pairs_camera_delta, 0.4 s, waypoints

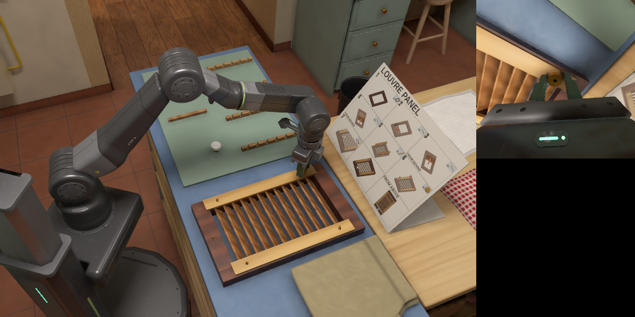R 199 31 1366, -1 64 77, 54 -64 54, 33. Base. Camera 2001, 0 -65 -76

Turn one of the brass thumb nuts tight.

position x=+0 y=+0 z=+0 rotation rx=+0.0 ry=-1.8 rz=-2.2 grip=-33 | base forward=+0 left=+0 turn_left=+0.0
